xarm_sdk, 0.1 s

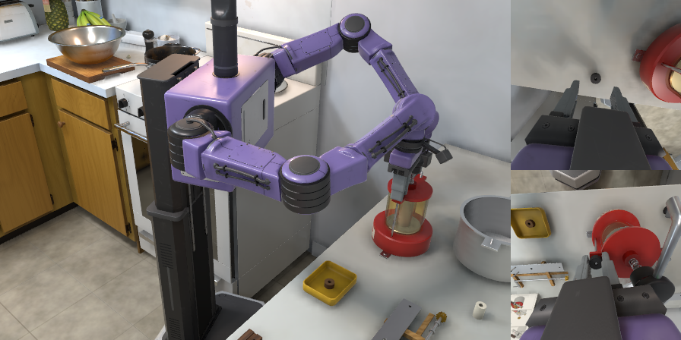R 514 -41 1005, 0 0 -100, 22 98 0, 24. L 533 196 890, 0 0 -100, -35 -94 0, 60. Base. Camera 528 -1101 1662, -29 81 -51, 94 34 0
right.set_servo_cartesian([514.3, -41.1, 1005.5, -180.0, 0.0, 167.5])
right.set_gripper_position(214)
left.set_servo_cartesian([532.6, 196.2, 890.4, -180.0, -0.1, -20.5])
left.set_gripper_position(545)
base.move(0.0, 0.0, 0.0)

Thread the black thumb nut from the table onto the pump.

right.set_servo_cartesian([516.0, -42.6, 1004.3, -180.0, 0.0, 129.4])
right.set_gripper_position(0)
left.set_servo_cartesian([533.0, 195.9, 889.7, -179.9, 0.0, -20.5])
